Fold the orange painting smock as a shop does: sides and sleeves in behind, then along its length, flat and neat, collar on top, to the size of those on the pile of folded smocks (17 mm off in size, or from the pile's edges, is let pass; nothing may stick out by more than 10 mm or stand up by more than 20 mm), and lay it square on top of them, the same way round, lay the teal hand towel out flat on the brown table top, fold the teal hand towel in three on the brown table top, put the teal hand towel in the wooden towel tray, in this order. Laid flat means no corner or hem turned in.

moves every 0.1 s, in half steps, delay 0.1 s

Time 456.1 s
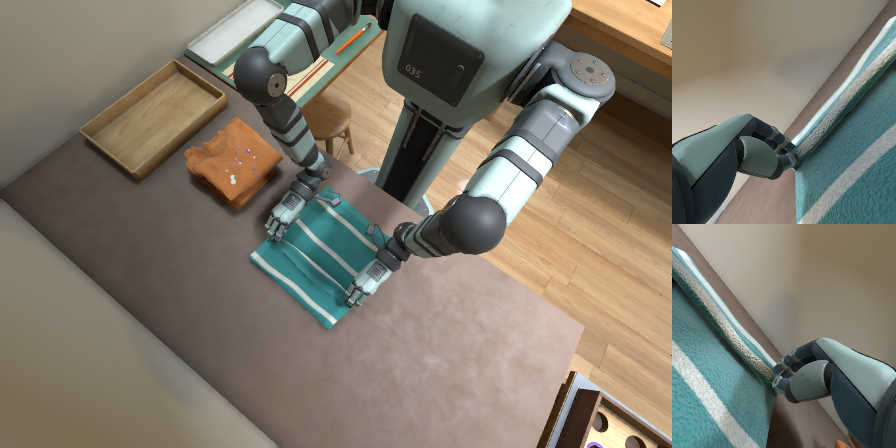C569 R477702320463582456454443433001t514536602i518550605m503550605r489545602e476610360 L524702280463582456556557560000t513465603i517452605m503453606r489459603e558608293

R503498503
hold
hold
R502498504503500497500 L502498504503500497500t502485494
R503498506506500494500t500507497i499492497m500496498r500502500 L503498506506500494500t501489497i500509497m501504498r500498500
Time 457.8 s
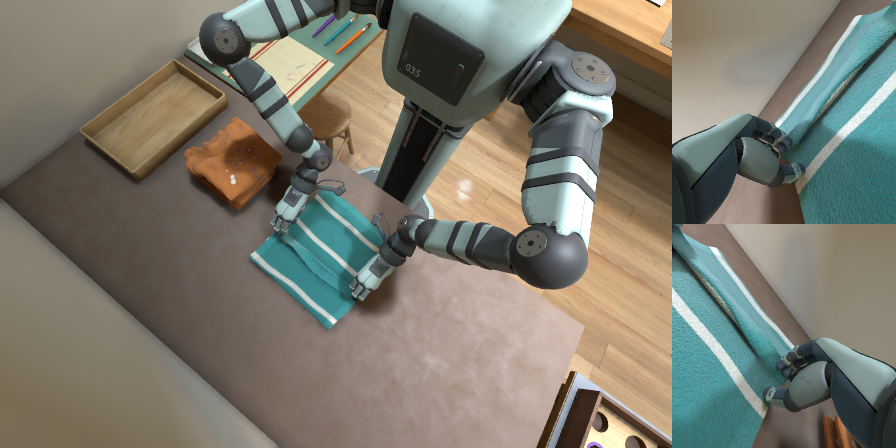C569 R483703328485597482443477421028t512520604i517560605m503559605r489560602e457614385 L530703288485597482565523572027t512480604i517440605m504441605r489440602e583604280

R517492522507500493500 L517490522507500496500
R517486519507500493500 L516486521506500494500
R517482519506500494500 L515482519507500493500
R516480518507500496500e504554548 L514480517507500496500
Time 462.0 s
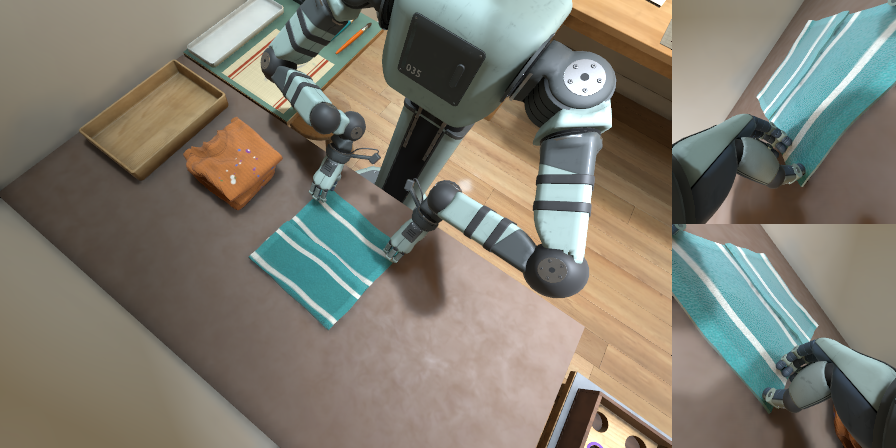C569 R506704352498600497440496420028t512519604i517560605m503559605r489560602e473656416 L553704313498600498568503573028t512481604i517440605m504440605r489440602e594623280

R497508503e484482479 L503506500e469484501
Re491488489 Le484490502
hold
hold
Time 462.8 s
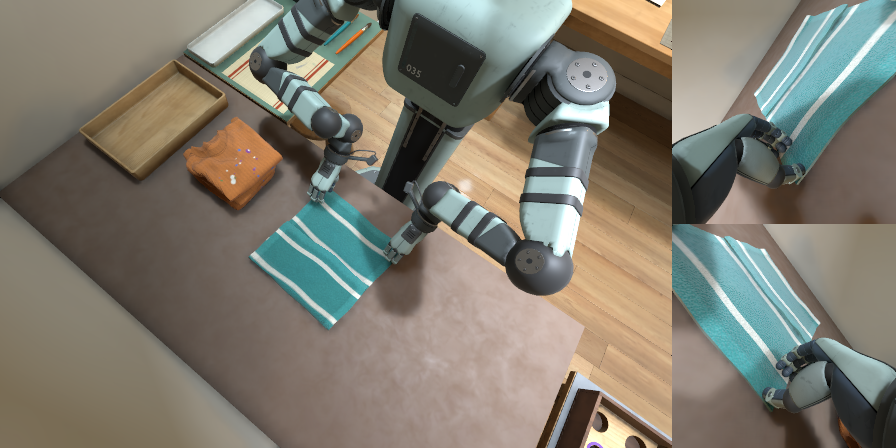C569 R506705352498600496440496420028t513519604i517560605m503559605r489560602e469653412 L553706312498600497568503573028t512481604i517440605m504440605r489440602e588620281

R500510503
hold
Rm500501501r500499500
Rt500506499i500498500m500499500r500495500 Lt500501500m499500500
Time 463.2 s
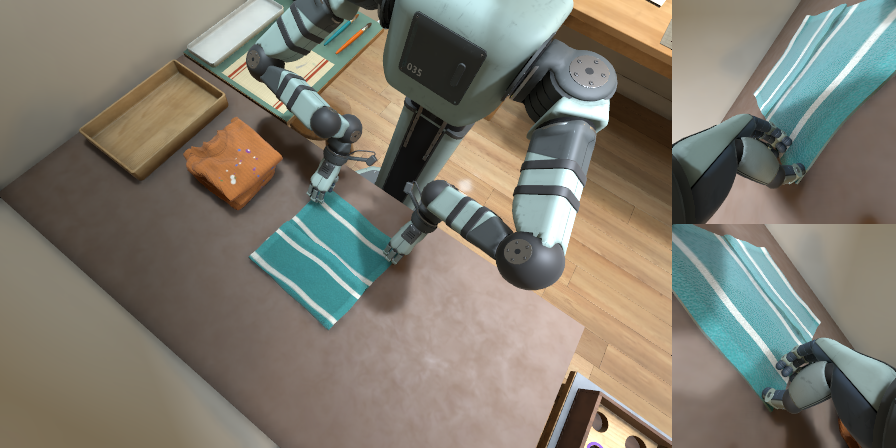C569 R505706352499600497440497420028t513518604i518559605m504559605r489560602e468651411 L553706312497600497568504573028t513480604i517440605m504440605r489440602e582616281

Rt500512498i500495499m500498500 Lt500499500i500502500m499502500r500502500
R501508501t501519496i500491498m500496499 L499502501t500495500m500501500r500504500
R501504501t501517495i500491498m500496499r500498500 L499502499t501488498i500506499m500503499r500505500
Rt501512496i499492498m500496499r500497500e493490493 L499502499t502481495i500510498m500505499r500504500
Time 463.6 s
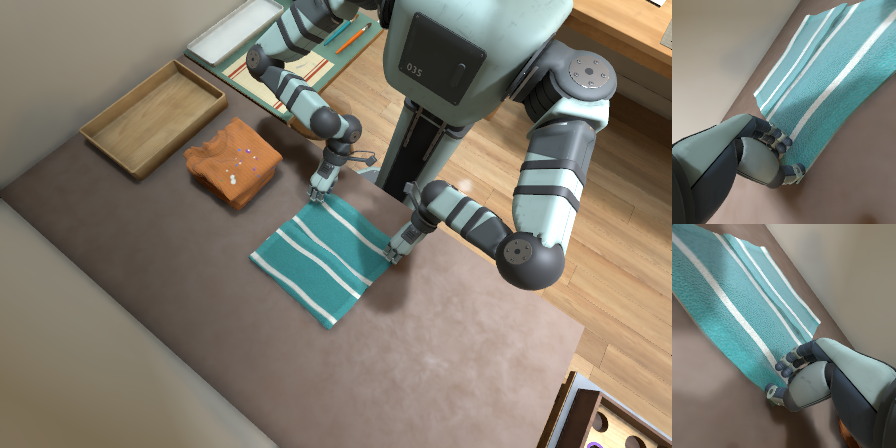C569 R505706352498600497440497420012t514531602i518554604m504556604r489555602e468652412 L552706312497600498568503573025t512479604i517442605m503442605r489443602e582616281

R503502503t500507498i499494499m500496500r500496500 Lt502481494i500511497m500505499r500504500e504504501
R501502501i500494499e493490490 L501502501m500505499r500503500e510510498
R503502500m500497500 L503500500t500492497i500506498m500504499r500504500e499498501
R501502499500500500500t500507498i500493499m500496500r500497500e495492487 L500500500e486492503
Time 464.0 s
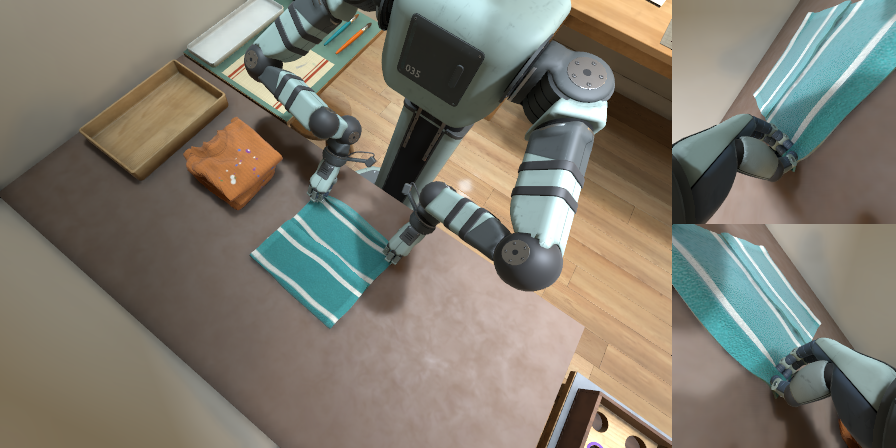C569 R505706352498600497440497420004t514535601i518551604m504552603r489552602e467651412 L552706312497600497568504573003t514464601i518449604m503448604r489447602e582616281

Re494490483 Li500507499m500503500r500503500e489494503
R500502500t500508497i499493498 L499500499t500493497i500507498
R500502500t500510497i499492498m500496500r500498500 L499500499t501492497i500508498m500503500
R500504500r500498500 L497500500t501491497i499508498m500503500r500502500
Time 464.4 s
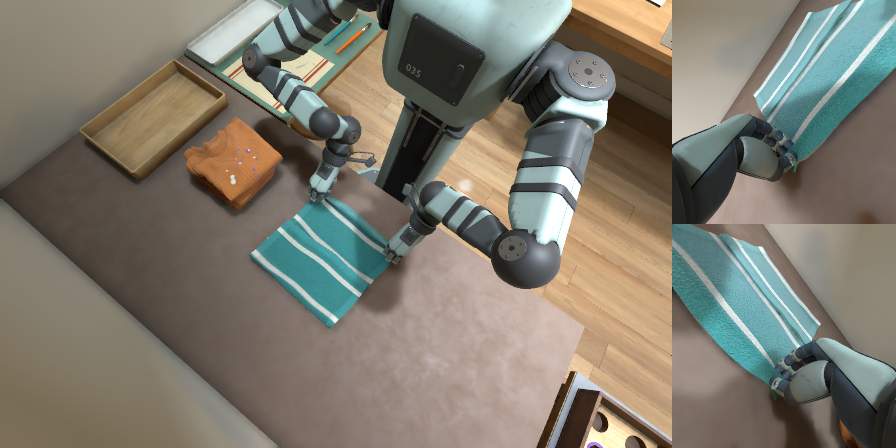C569 R505706351498600497440496420003t514535601i517550604m504550604r489549602e466650411 L552706311497600497568504573002t514464601i518449604m503449604r489450602e578613282

R500504497t501510496i500492497m500496499 Lm500503499
Rt501512496i500491497m500496499r500498500 L499500499t500490496i499509497m500503499r500502500
R500504500m500496499 Lt501489496m500504499
R500504500 Lr500501500
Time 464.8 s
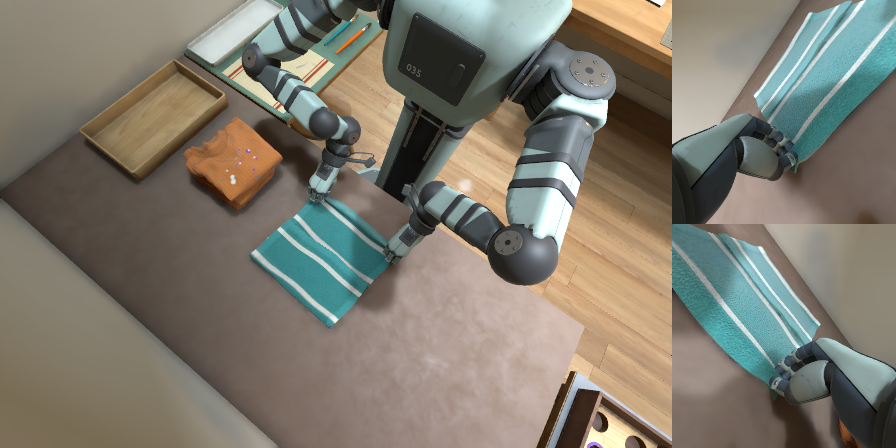C569 R504706351498600497440496420002t514535602i517549605m504549604r489547602e466649410 L551706311497600498568504573002t514464601i517450605m503450604r489452603e577612282

Rt501512495i500490497m500495499r500498500 Li500510497
Lr500501500
Lt501489495m501504498
Rt501513494i499489496m500495498 Lt501488495i500511496r500502500
hold
R503504500
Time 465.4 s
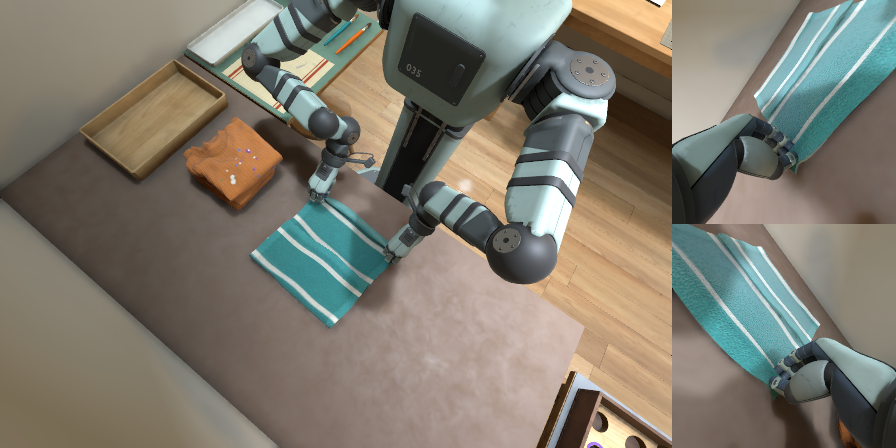C569 R504706351498600497440496420002t514534602i517549605m504548604r489545602e466649410 L551706311497600498568504573001t514464602i518450605m504451604r489454603e576611283

R501500499 L499496499
R503492497503500497500 L497490497501500499500
R504482493 L496482496503500497500e524494492
R500474492503500497500r500499500 L496474496503500497500
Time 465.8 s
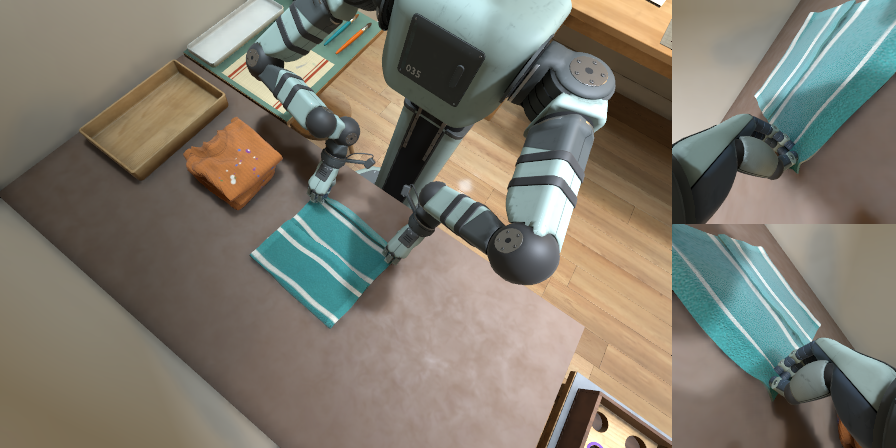C569 R504705350500600498440498420002t514534602i517549605m504548605r489544602e468652413 L551705310498600498568502573001t514464602i518450605m504451604r489455603e576610282

R498468490501498496500t501514495e555544561 L497472497503500497500e515484493
R494470494501500499500e556536554 L496472496503500497500e510480496
R490476496e552528539 L497478497503500497500e507480496
R493486499501500499500t501514494m500494498e539520523 L496484499e504484498
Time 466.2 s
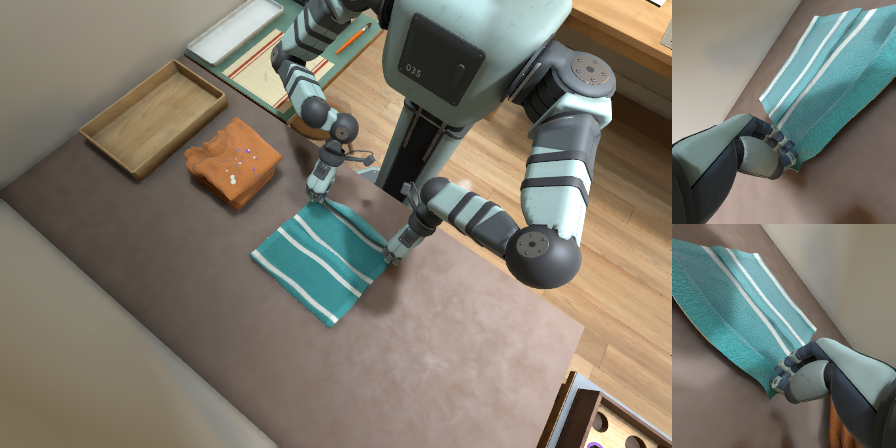C569 R503699349501600501440501420002t514535603i517549605m503549605r489544602e480662427 L550699309501600501568499573001t514464602i518450605m504451604r489455603e581607280

R496492499e519508510
R500496500i500488496e503502503
Rr500499500
Rt501515494
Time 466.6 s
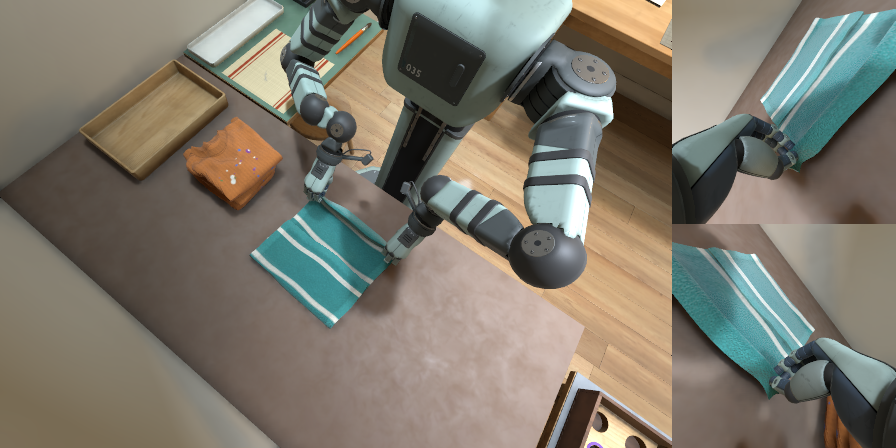C569 R502698348502600501440502420002t514535603i517549605m503549605r489544602e486664430 L549698308501600501568498573001t514464602i518450605m504451604r489455603e581605280

Rm501493497
hold
Ri499488495r500499500
hold
Re493496499
Re475484501
Re458474501
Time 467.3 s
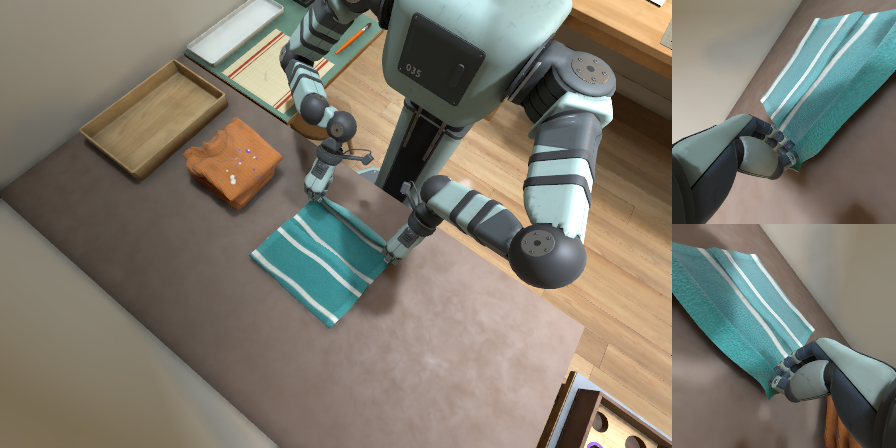C569 R502698348502600501440502420001t514535603i517549606m504548605r489542602e485664430 L549698308501600501568499573001t514464602i518450605m504451604r489455603e581605280

R500500500e458472498
R500498500499500501500e459472494
Re462472491
Re467474488
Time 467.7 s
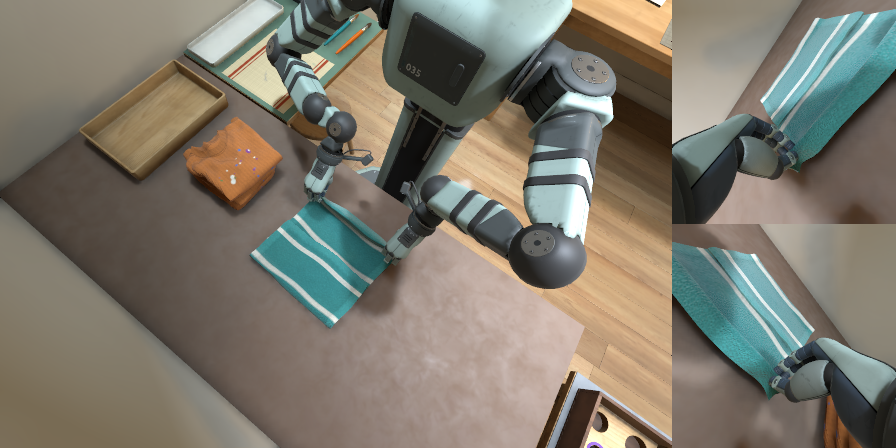C569 R502698348501600501440502420001t514535603i517549606m504548605r489542602e474656429 L549698308501600501568498573001t514464602i518450605m504451604r489455603e581605280

Re470474485
Re471474481
R501500501e474476478
Re477478475
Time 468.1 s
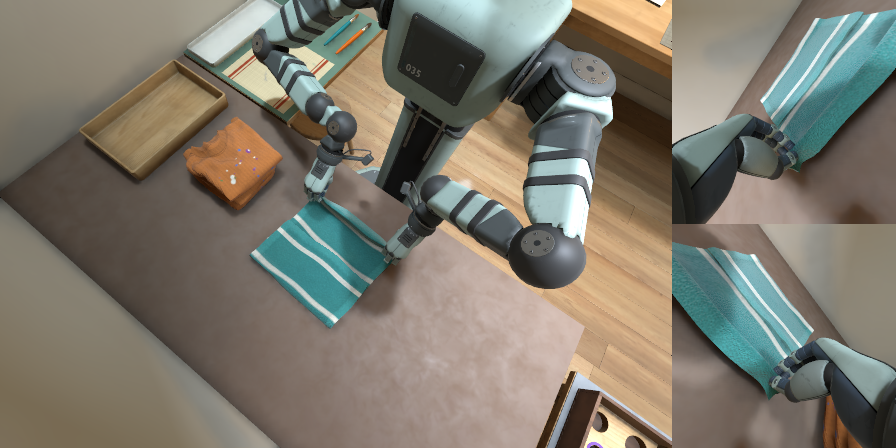C569 R502698348502600501440502420001t514535603i517549606m504548605r489542602e469652427 L549698308501600501568499573001t514464602i518450605m504451604r489455603e581605280

Re480480472
R501500501499500501500e481480468
Re484480465
R501498501e488482463
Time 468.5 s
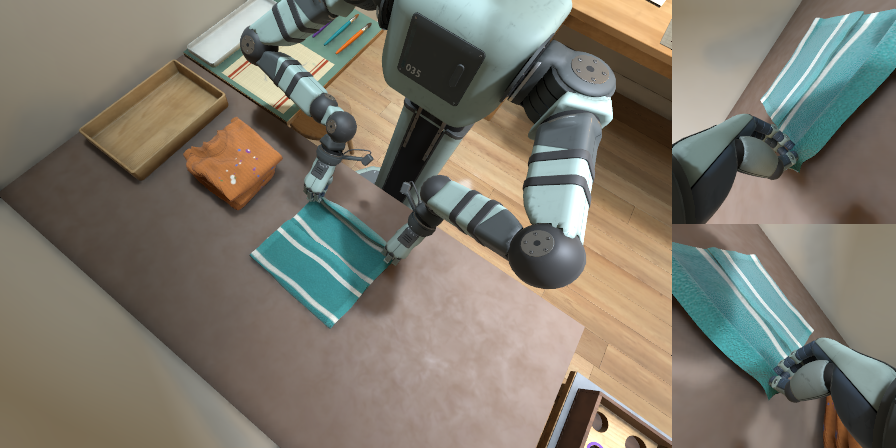C569 R502698348502600501440502420001t514535603i517549606m504548605r489542602e464647421 L549698308501600501568499573001t514464602i518450605m504451604r489455603e581605280

Re491484461
R503498503501500501500e492484456
Re493484452
R501500501e496482449
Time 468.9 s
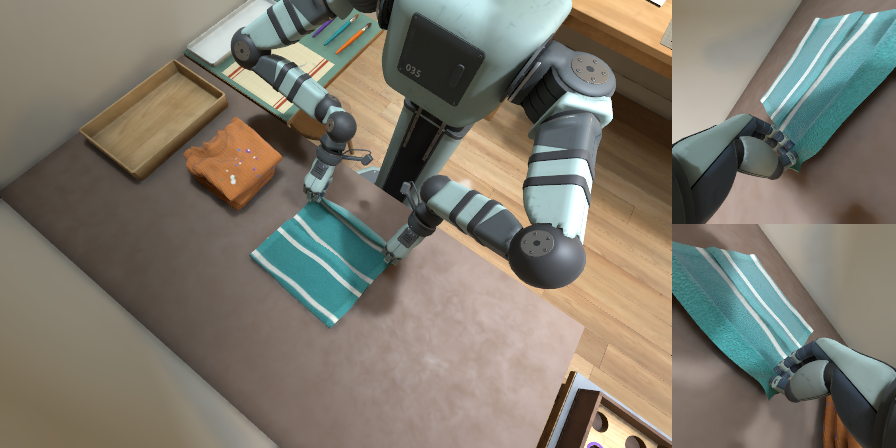C569 R502698348502600502440502420001t514535603i517549606m504548605r489542602e460641409 L549698308501600501568499573001t514464602i518450605m504451604r489455603e581605280

R501500501499500501500e500482445
R501498501e502482446
Re502490466
hold
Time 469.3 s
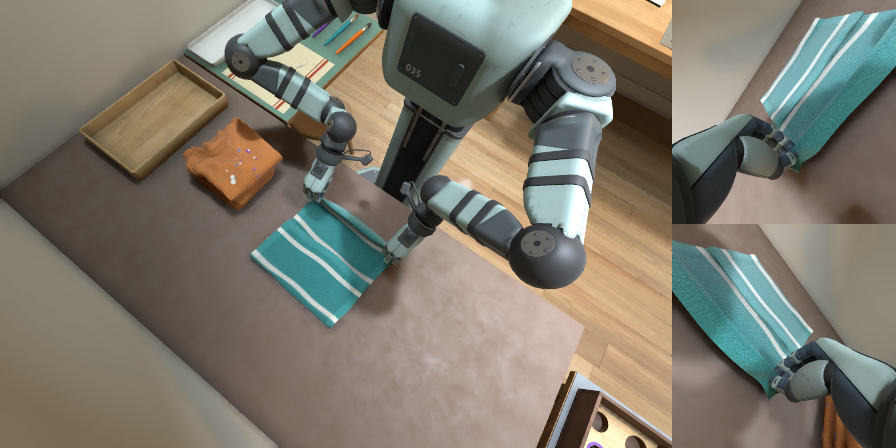C569 R502698348502600501440502420001t514535603i517549606m504548605r489542602e460637399 L549698308501600501568499573001t514464602i518450605m504451604r489455603e581605280

hold
hold
Re501512525
Re501522548
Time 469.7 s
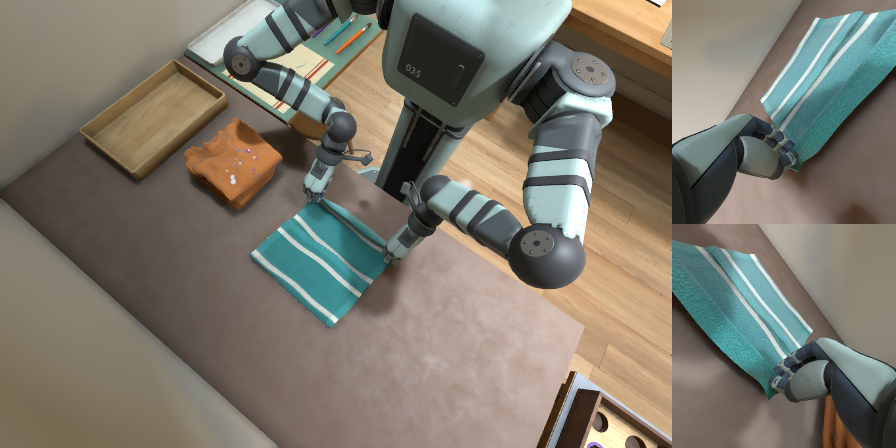C569 R502698348502600501440502420001t514535603i517549606m504548605r489542602e460637398 L549698308501600501568499573001t514464602i518450605m504451604r489455603e581605280

Re503526558
Re504532571
Re509540592 L501498501
R506498503501500499500e514548610
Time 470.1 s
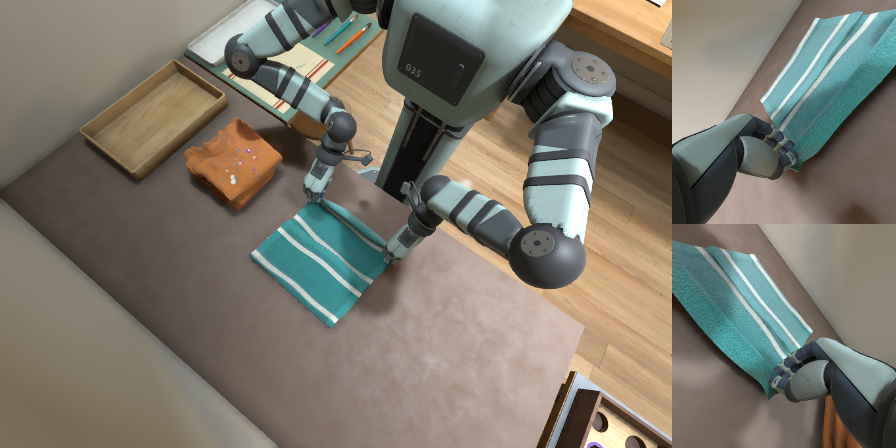C569 R502698348502600501440502420001t514535603i517549606m504548605r489542602e460638401 L549698308501600501568499573001t514464602i518450605m504451604r489455603e582605280

Re518556628
Re521542603
Re518528556
R503500500499500499500e521526536
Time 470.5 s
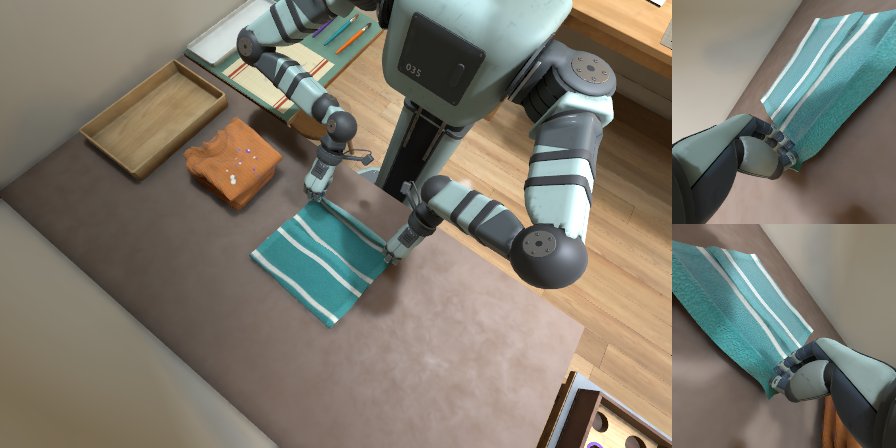C569 R502698348501600502440502420001t514535603i517549606m504548605r489542602e463645418 L549698308501600501568499573001t514464602i518450605m504451604r489455603e582605280

Re523524533
Re525524529
Re526524525
R504500504e529526522
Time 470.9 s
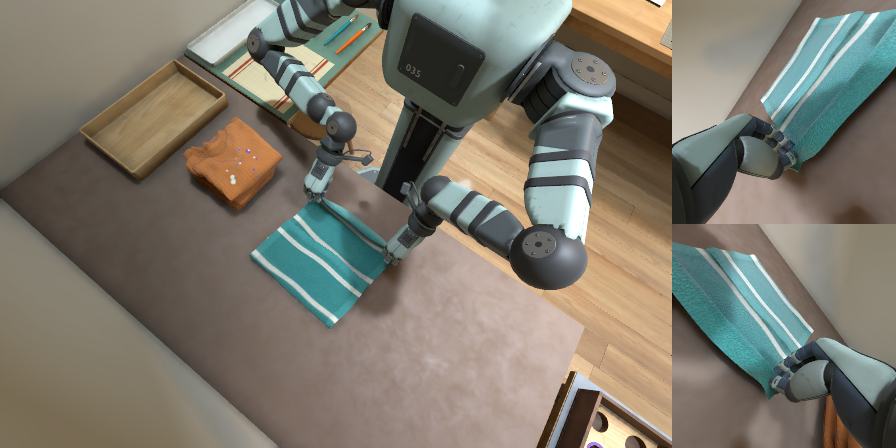C569 R502698348502600501440502420001t514535603i517549606m504548605r489542602e468650425 L549698308501600501568499573001t514464602i518450605m504451604r489455603e582605280

Re532528519
Re534528516
R500498500499500499500e524520512 L501496501
R499496499497500497500e514510511 L500494500
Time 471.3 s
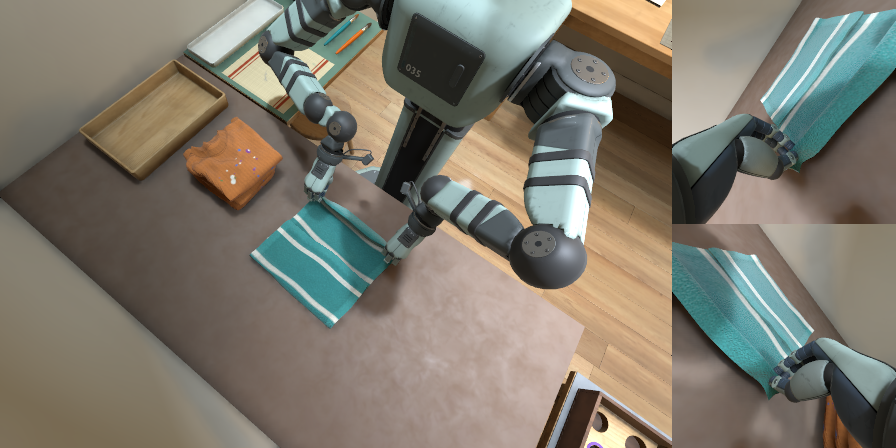C569 R502698348501600501440501420001t514535603i517549606m504548605r489542602e473656429 L549698308501600501568498573001t514464602i518450605m504451604r489455603e582605280

R497492500493500496500e496494510 L499490499
R494486497490500493500e482484510 L496486496501500499500
R490482493487502490500e489484517 L493480493
R488476489484502488500e512502531 L490476490501500499500
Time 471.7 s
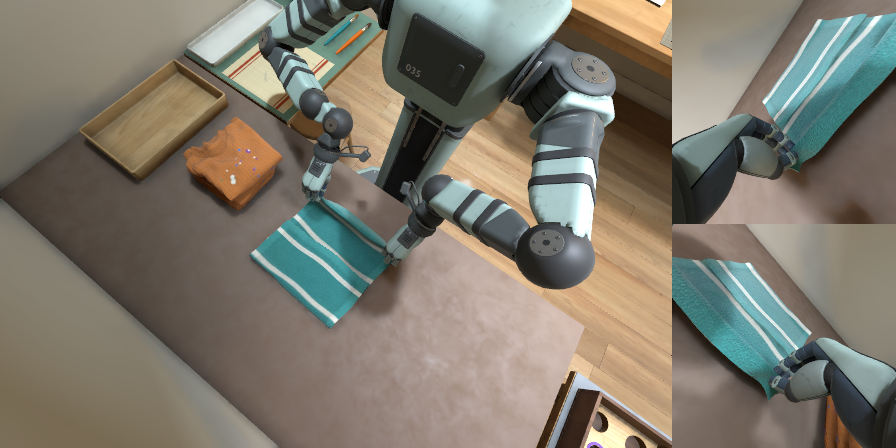C569 R501696347506600495440499420001t514535603i517549606m504548605r489542602e473655432 L548696307502600502568498573001t514464602i518450605m504451604r489455603e583603280

R491472483486500489500e549536530 L488474489501500499500
R490476485489500492500e561548506 L487476488501500499500
R487480488493500493500e512520467 L488478486503500497500
R486482489497500494500e476496433 L487478485504500498500
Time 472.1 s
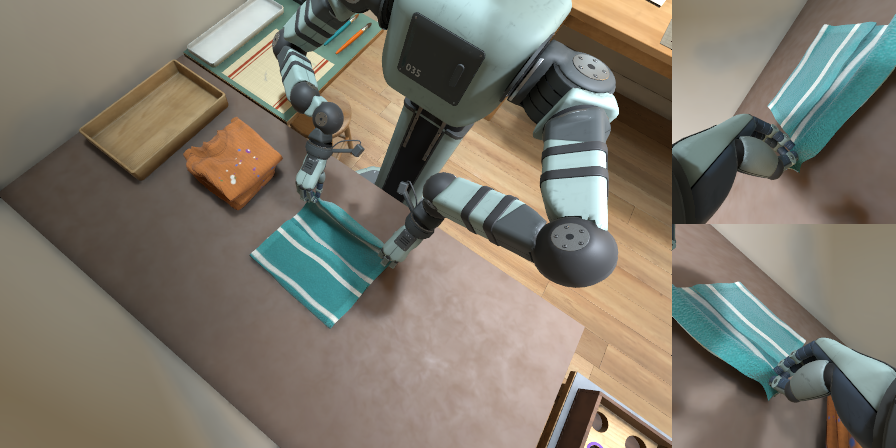C569 R499690343514598484440495420001t514535603i517549606m504548605r489542602e480660433 L545690304503600503568495573001t514464602i518450605m504451604r489455603e586596279

R484480485503498497500e461484413 L486480483504500498500
R486482486506498497500e435452415 L486480483504500496500
R483482483508498497500e408412423 L484478482506500494500
R474482484510500496500e419406437 L481478479506500494500
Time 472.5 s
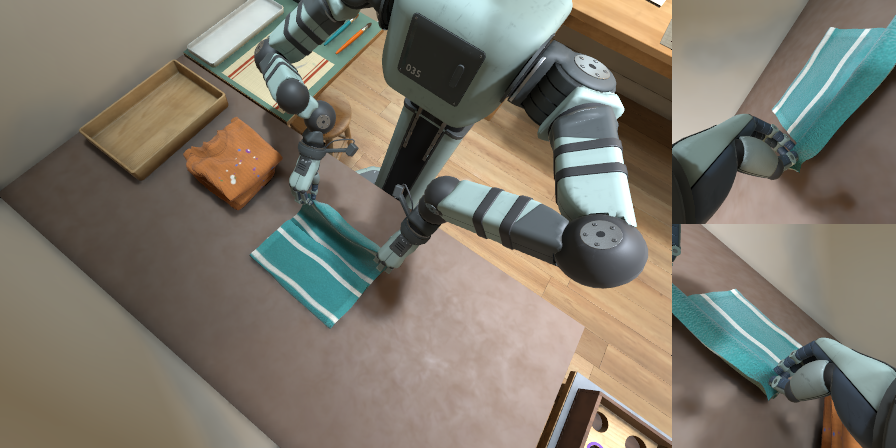C569 R495685339516598486441498419001t514535603i517549606m504548605r489542602e466650416 L541686300506600507567490573001t514464602i518450605m504451604r489455603e590591278

R473480479513498493500e448420447 L477478475508500494500
R475482474515496493500e466436451 L477482472511500491500
R477484472518496493500e475440451 L478486474511500491500
R480488475520496494500e483444451 L480488478510500493500
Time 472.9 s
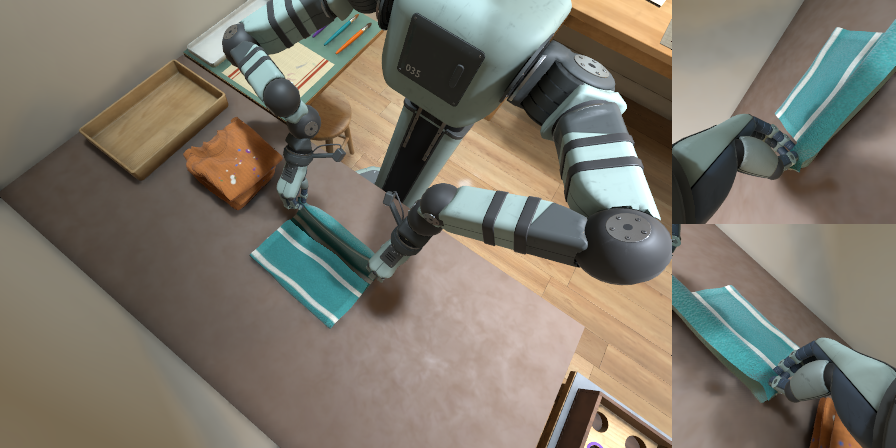C569 R490682334521598495442509419001t514535603i517549606m504548605r489542602e458638408 L537682295512598514567482572001t514464602i518450605m504451604r489455603e592588278

R481492476521496495500t501516493e488448452 L480494478510500493500
R481496476521498495500e495456453 L478498479511500491500
R481500476520498494500e500464456 L478502479513500490500m500504499
R480506475520496494500e503468459 L480508478513500490500
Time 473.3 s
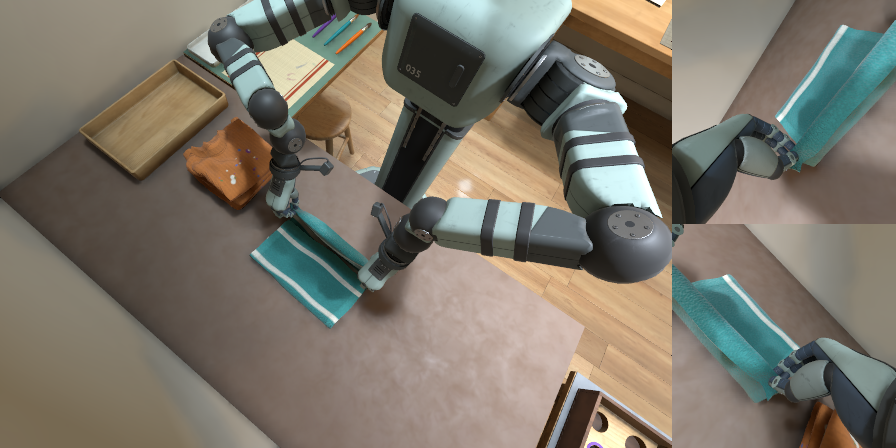C569 R484682329527595513445526421001t514535603i517549605m504548605r489542602e455624396 L531681289519595523565470570001t514464602i518450605m504451604r489455603e590587279

R480512475520498494500e508468455 L478514476513500490500
R478516474521498495500e510472455 L477516475511500491500m500504498
R478520474520498497500e517476447 L477520475511500491500
R480524475517498500500e520476447 L480524475511500491500
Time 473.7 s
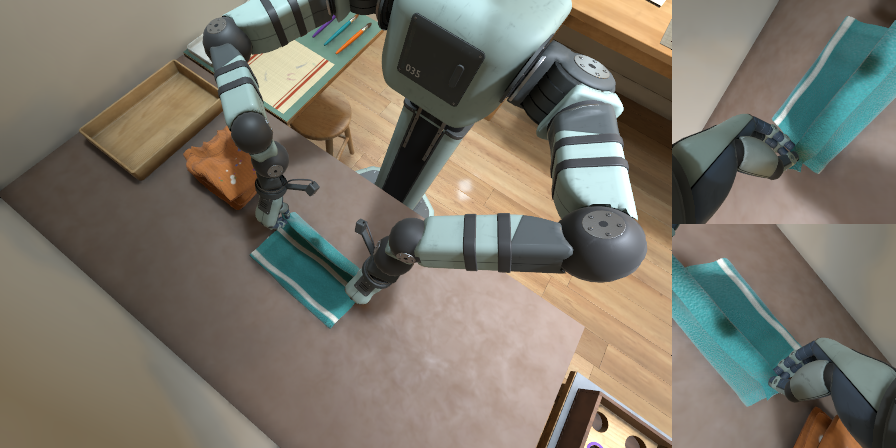C569 R480685324531591527448540425001t514534603i517548605m504548605r489542602e456619389 L527684284525592531563461567001t514465602i518450605m504451604r489455603e586589280

R480528475514500500500e522480451 L481528476510500493500
R481530476513500498500e525486454 L480530478507500493500
R483532481510500498500e525492460 L483532481507500493500
R484534482507500498500e525494466 L483534483507500496500
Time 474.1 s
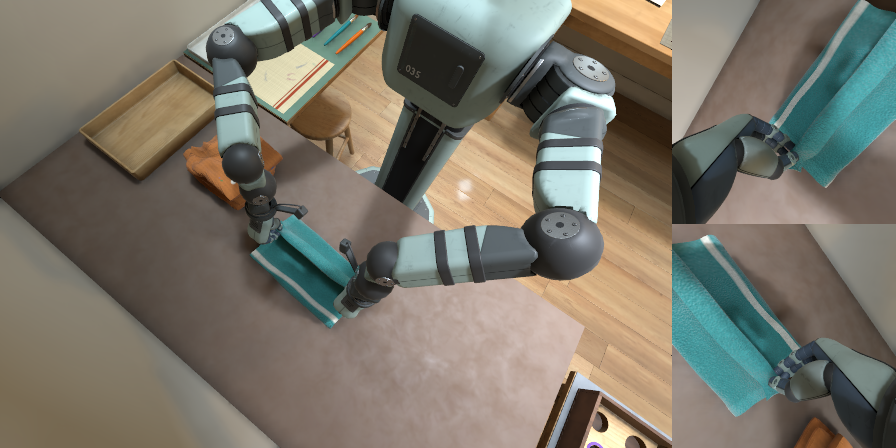C569 R476691319532587537449549430001t514534603i517548605m504548605r489542602e461615378 L523691279531588537560452564001t514465602i518450605m504452604r489455603e579594281

R487532485506500497500e525502471 L486534486506500497500t501487494
R491528489503500497500e521508478 L493530490503500497500
R496522496 L496522496501500499500
R499514499 L497514497
